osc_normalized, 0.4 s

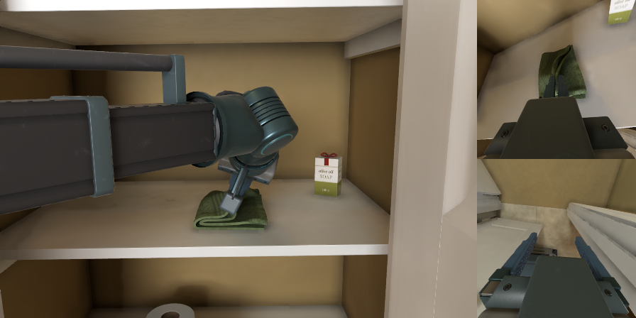R 793 -169 784, 0 0 -100, 0 -100 0, 80. L 430 792 890, -14 82 -55, 95 -5 -31, 5. Camera 432 131 1065, 0 98 -18, 100 0 -1

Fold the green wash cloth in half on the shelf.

[0.000, 0.000, 0.000, 0.000, 0.000, 0.000, -1.00, 0.089, 0.008, -0.015, -0.048, 0.117, 0.013, 1.00]
